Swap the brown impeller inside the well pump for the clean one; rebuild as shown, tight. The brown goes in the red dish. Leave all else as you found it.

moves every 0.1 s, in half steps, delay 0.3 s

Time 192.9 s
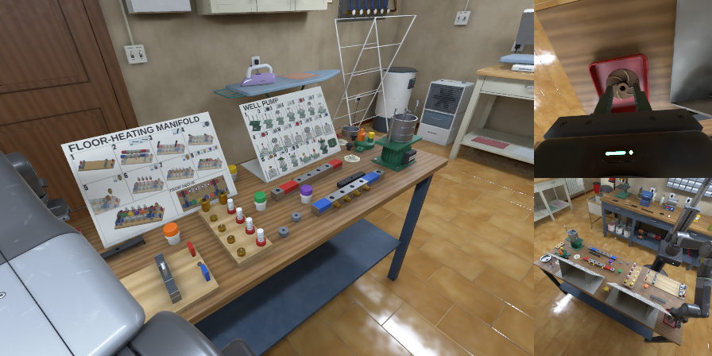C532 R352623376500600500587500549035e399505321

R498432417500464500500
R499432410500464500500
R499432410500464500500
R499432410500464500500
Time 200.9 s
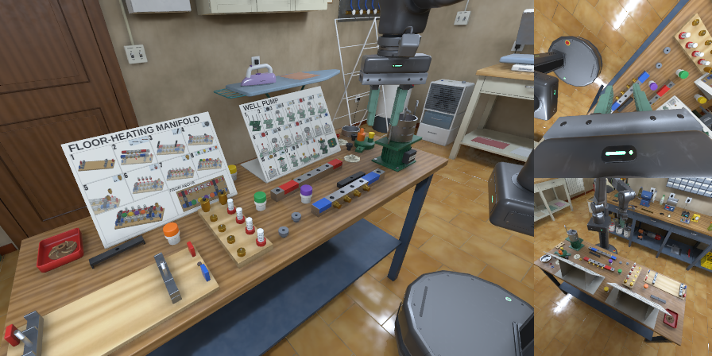C532 R560547382500600500401500516035e647457385

B484441509
B485444509
B486446508
B486448507
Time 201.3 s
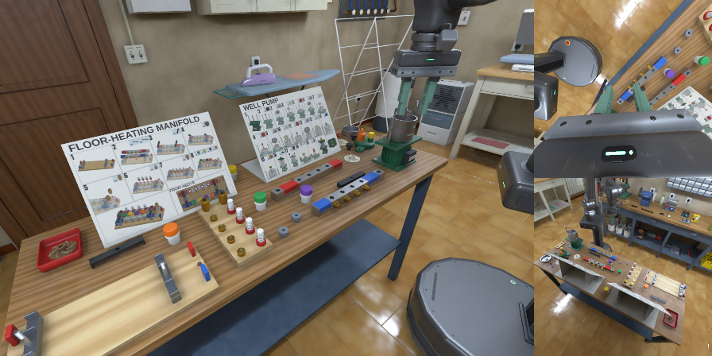C532 R579547394500600500401500513035e669457401

B486451507
B487453507
B488456507
B489459507
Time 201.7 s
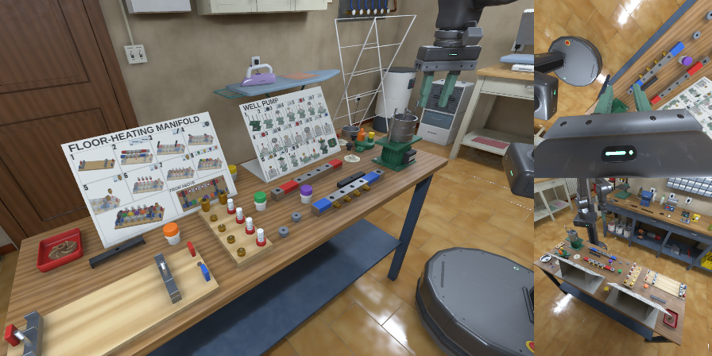C532 R598547407500600500401500511035e687457416

B490462506
B491465505
B492469505
B492472504
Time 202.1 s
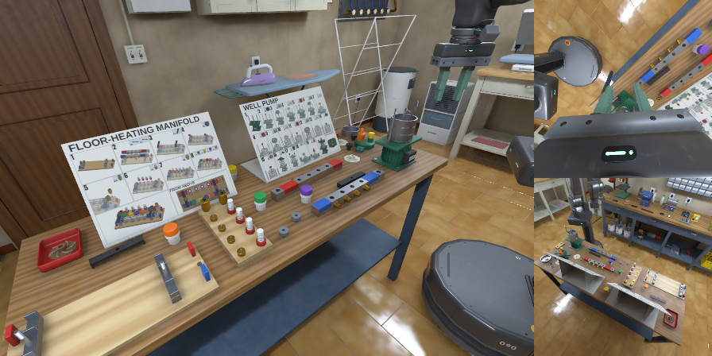C532 R616547420500600500400500509035e702457429

B493475504
B494478503
B495481503
B496484502
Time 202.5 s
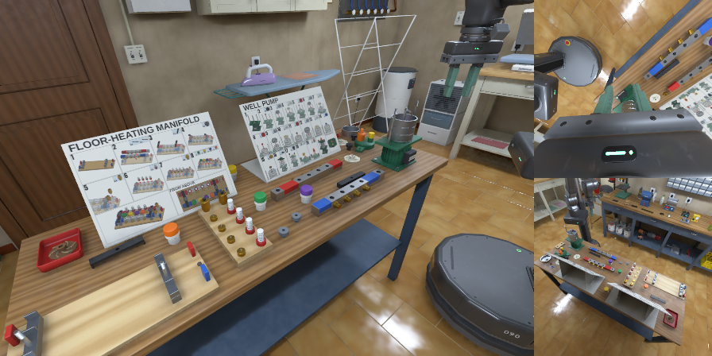C532 R626547428500600500400500507035e713457438

B497488502
B498492501
B498495501
B500497501
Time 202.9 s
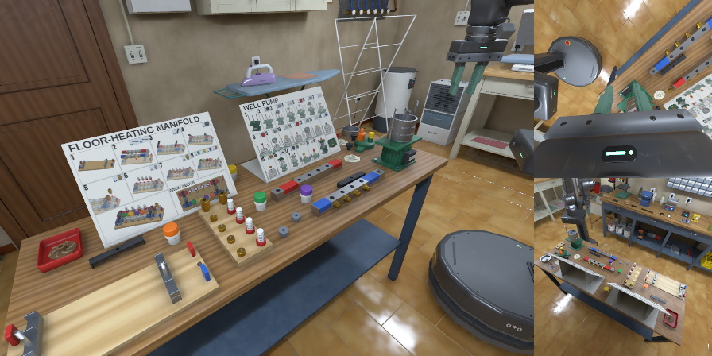C532 R633547433500600500400500506035e719457444

B503496504
B507490509
B511483515
B516477521
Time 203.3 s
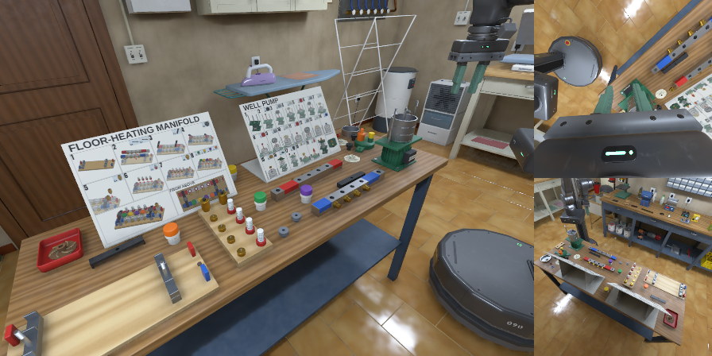C532 R635547434500600500400500506035e721457446

B520471526
R500500502 B524465531
B527460536
B531456540
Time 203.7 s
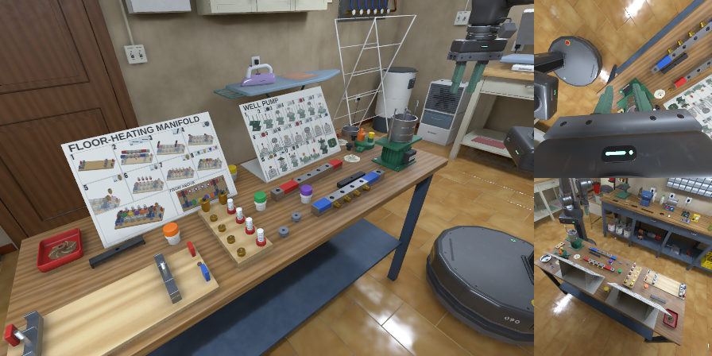C532 R635547436500600500400500502035e721457452

B534452544
B536449547
B538447550
B540444551
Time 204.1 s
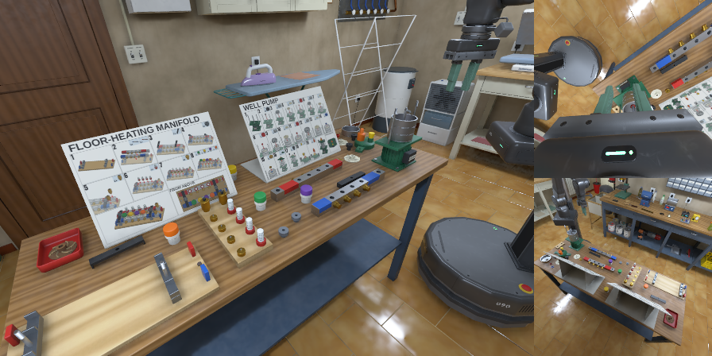C532 R635547441500600500400500493035e719457466

B542443553
B542442553
B541442553
B541443552
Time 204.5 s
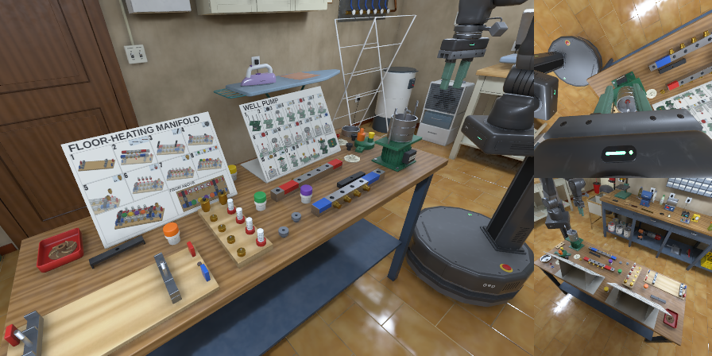C532 R634547449500600500403500476035e713457486

B540445551
B538447549
B536450547
B533453544
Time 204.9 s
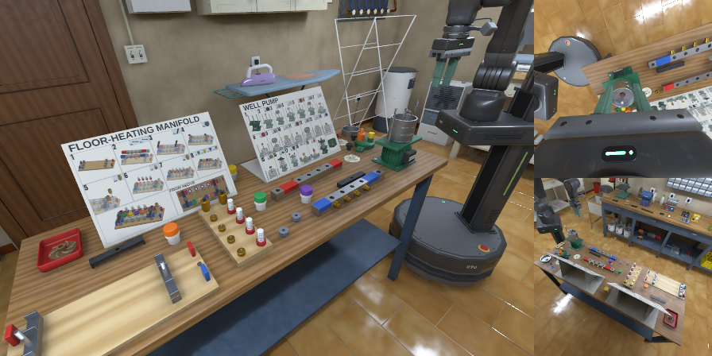C532 R632547458500600500408500461035e704457507

B530457539
B527461535
B523466530
B519472525
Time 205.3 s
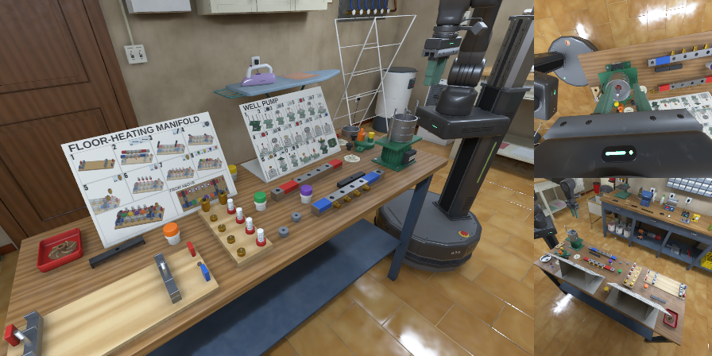C532 R629547464500600500414500450035e693457523

B515478520
B511485515
B506491508
hold
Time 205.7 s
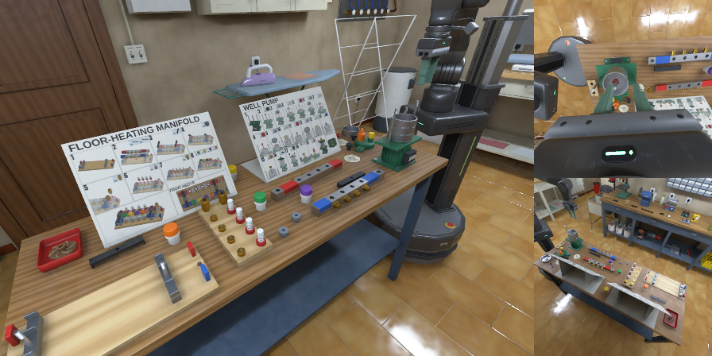C532 R626547469500600500420500441035e685457533

hold
hold
hold
hold
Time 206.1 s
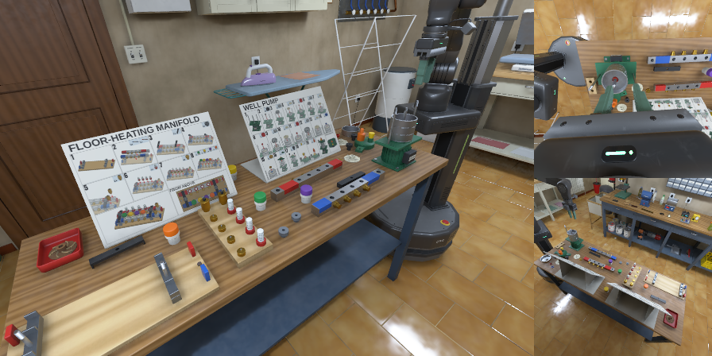C532 R625547470500600500421500438035e682457536

hold
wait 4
R486516512500516500500
R469532522500532500500
R458542526498538499500
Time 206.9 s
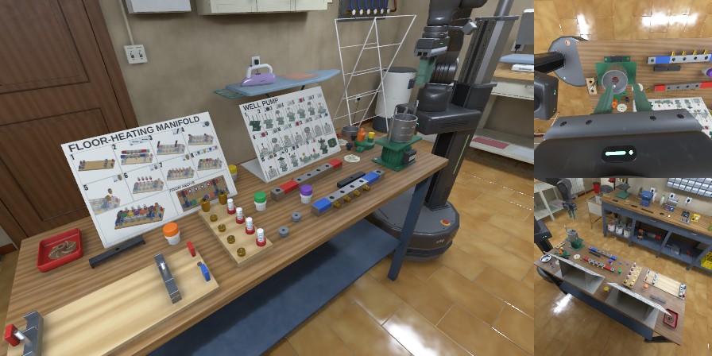C532 R625547470500600500421500438035e682457536

R460542527498538499500
R460542527500538500500
R461542526502540501500
R461542526499540502500
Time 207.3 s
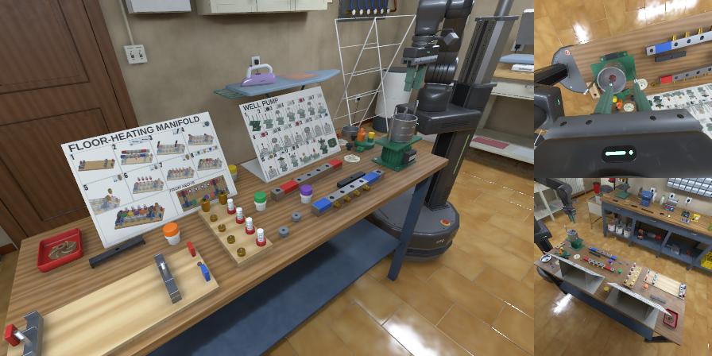C532 R618554474500600500409500457035e679458535

R460542527499538502500
R460540527500538500500
R460542527500538500500
R460542527500538500500
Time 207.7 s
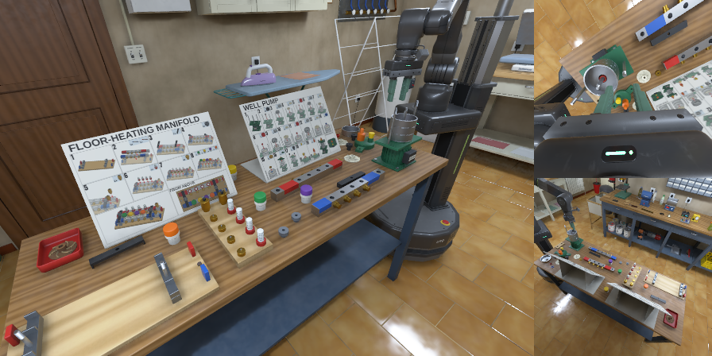C532 R611563478500600500402500482035e672461532

R461544526500538500500
R462544524499538502500
R465546524500538503500
R469550522502538501500
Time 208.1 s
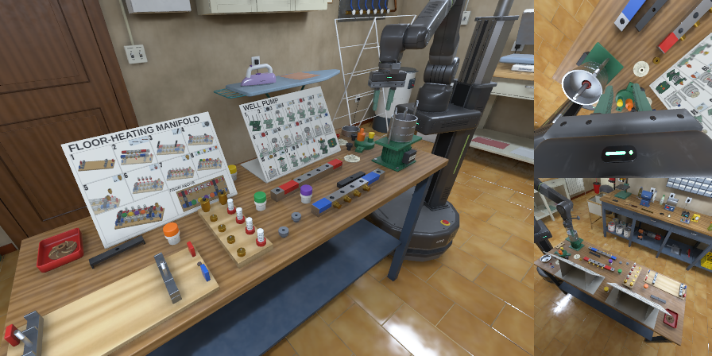C532 R600574485501600500401501515035e665464530

R470552520500538500500
R473552520500538500500
R476554519499538502500
R479556514499538502500
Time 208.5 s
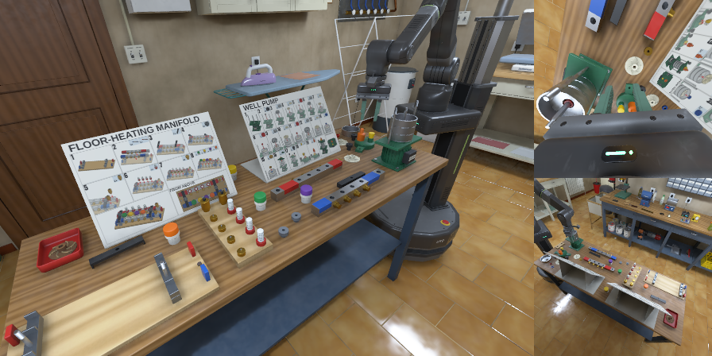C532 R593585489500600500410500543035e657470528

R483558512500538500500
R486560512500538500500
R487562510499538502500
R491562508499536502500
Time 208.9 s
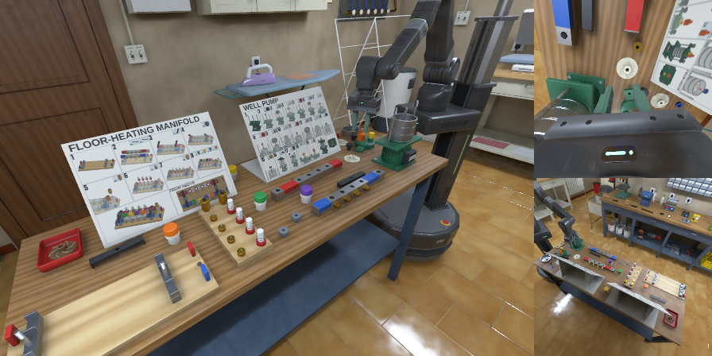C532 R588596492500600500423500564035e649476525

R495560506500536500500
R498550503500538500500
R499538502500536500500
R500520503500522500500
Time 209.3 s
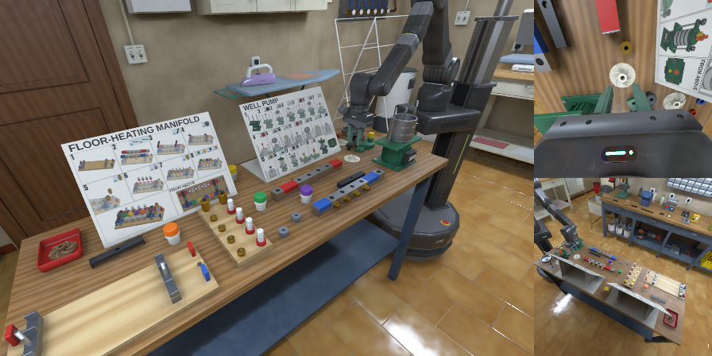C532 R585609494500600500445500583035e642483521

R500506503
hold
hold
hold
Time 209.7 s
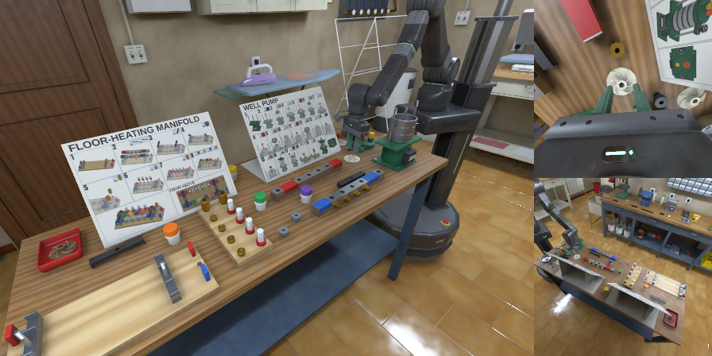C532 R584618494500600500467500594035e639489518

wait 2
R504514501
R506530499499500502500
R506532499
R503522500
R502512501
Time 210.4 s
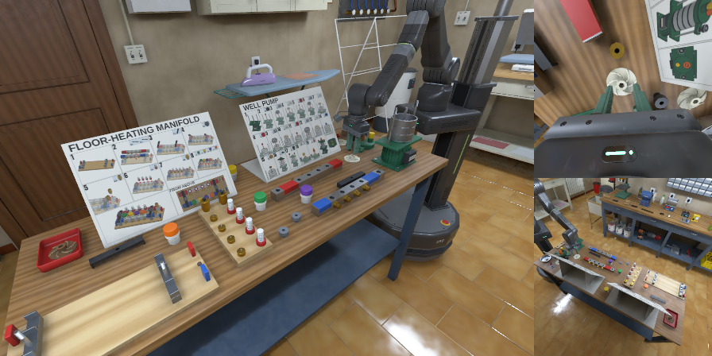C532 R584620494500600500466500594035e638489518

R500506503
R500502503
hold
R502498501500500500465
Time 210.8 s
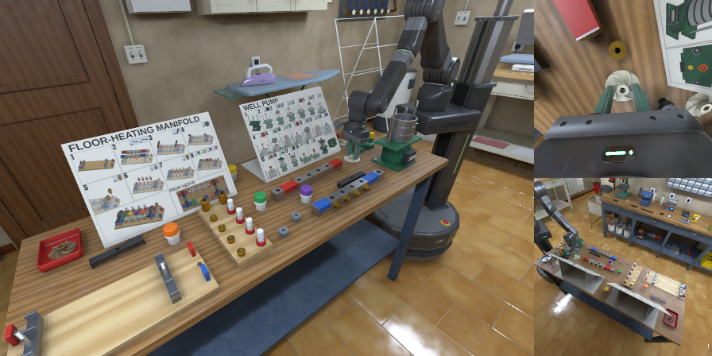C532 R585625494500600500466500594035e637493516

hold
hold
hold
hold
hold
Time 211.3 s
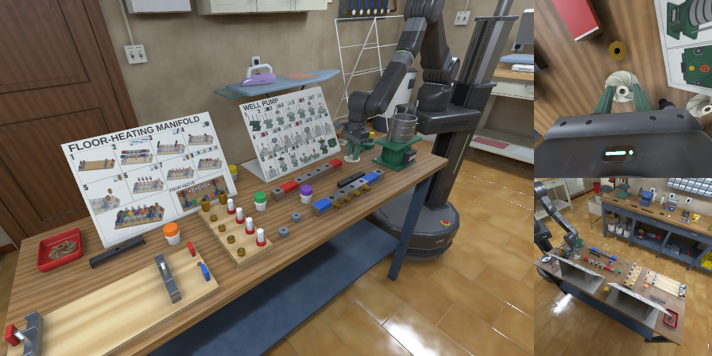C532 R585626494500600500466500594035e636493516

R502494501
R502470501
R502442501
R506416502500492500500
R510400500500484500500
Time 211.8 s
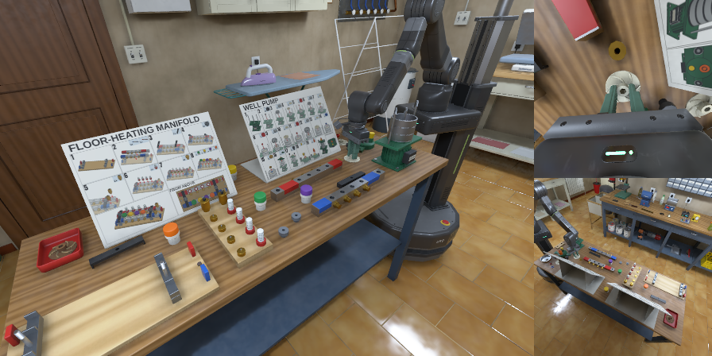C532 R585625494500600500466500594021e636493516

R516394499500482500500
R522394497501480498500
R529396494501480498500
R535398494500482500500
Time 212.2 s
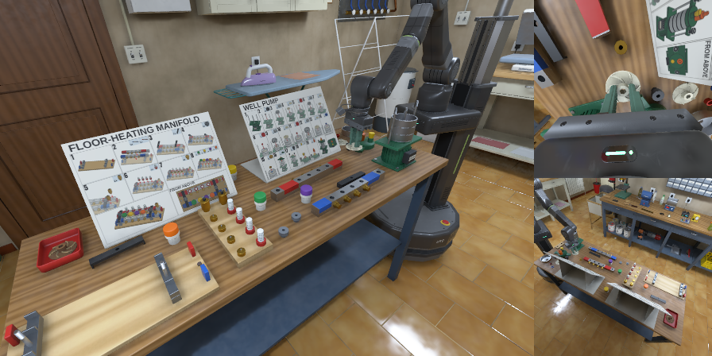C532 R585612493499600500462500593021e643483521

R543402492500482500500
R553408490500480500500
R564418488500480500500
R575428484501480498500
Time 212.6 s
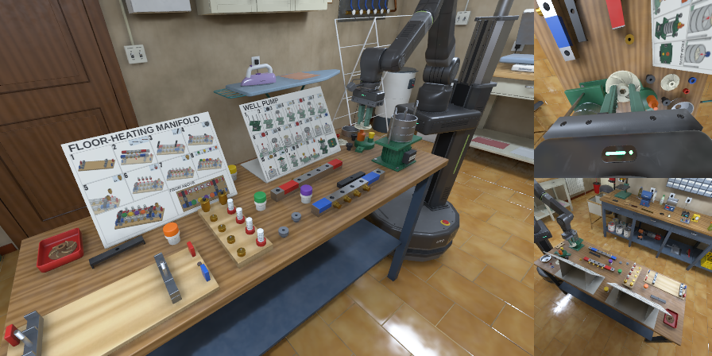C532 R591586492500600500448500585021e655470528

R584444481500480497500
R592462481498480499500
R583480483500482500500
R568496486500482500500
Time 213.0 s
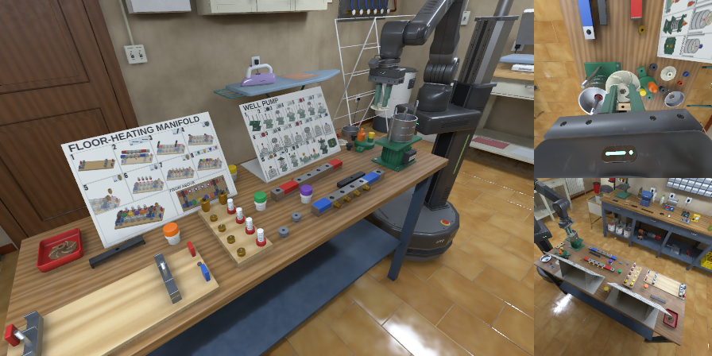C532 R605568489499600500436499577021e669461535

R542514491
R520524497
R504518501
hold
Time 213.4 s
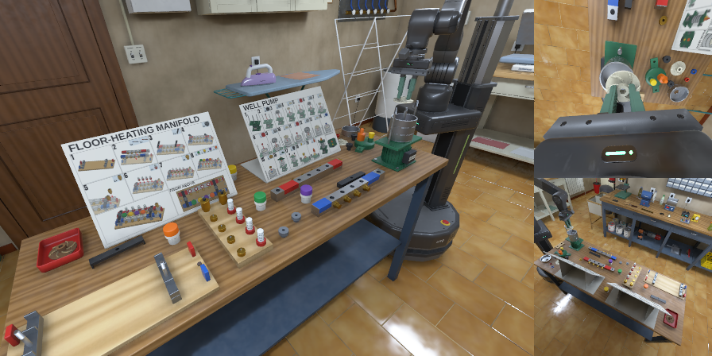C532 R622564485499600500425499567021e680456539

R500500503
hold
hold
R500502503500498500500
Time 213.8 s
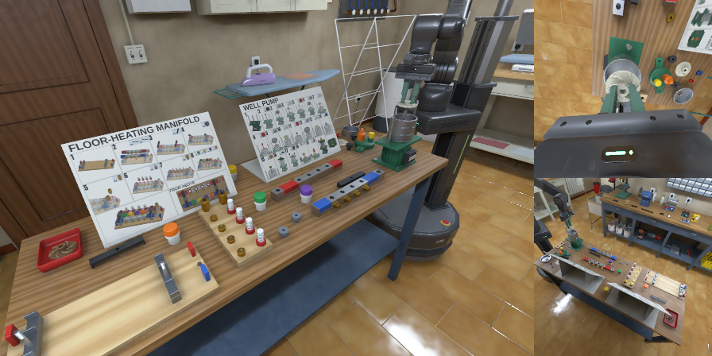C532 R625567484500600500425500566021e680457538

R500506503
R502516501
R502526501
R500528503
R500524503
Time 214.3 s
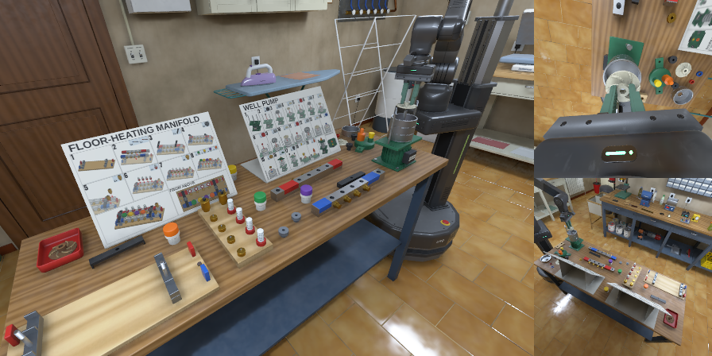C532 R625568484500600500424500565021e680457537

hold
hold
hold
R499514504
